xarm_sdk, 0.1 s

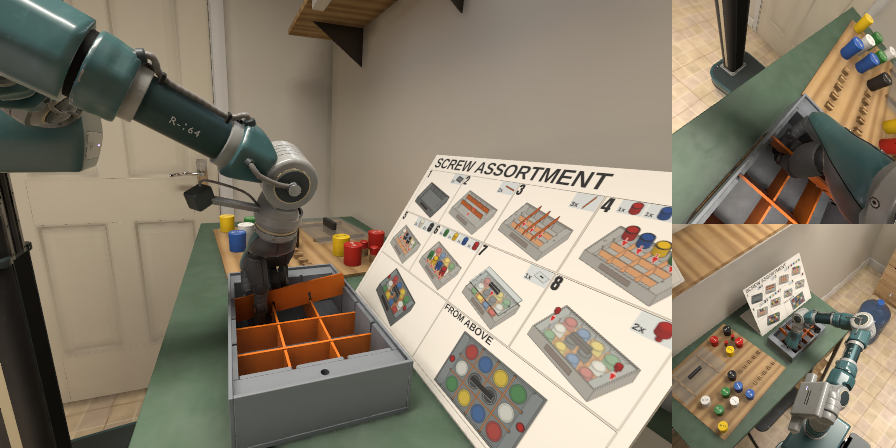R 371 -443 904, -4 -32 -95, -8 95 -31, 0, tips 18 44 123, 25 52 126, 5 43 121, -9 43 56, -22 42 51. Base. Camera 283 -882 1162, 42 88 -25, 91 -42 3
arm.set_servo_cartesian([370.5, -443.5, 904.2, -161.7, -3.4, -176.4])
arm.set_gripper_position(0)
arm.move_thumb(17.6, 43.8, 123.1)
arm.move_index(25.2, 51.8, 125.8)
arm.move_middle(5.5, 42.9, 121.3)
arm.move_ring(-9.5, 42.9, 56.2)
arm.move_little(-21.7, 41.9, 50.8)
base.move(0.0, 0.0, 0.0)

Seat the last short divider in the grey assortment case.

arm.set_servo_cartesian([368.4, -443.6, 903.2, -161.2, -4.1, -175.9])
arm.move_thumb(16.4, 69.7, 109.4)
arm.move_index(19.7, 35.7, 118.7)
arm.move_middle(5.2, 37.1, 117.5)
arm.move_ring(-9.9, 43.2, 56.3)
arm.move_little(-21.2, 41.3, 51.7)
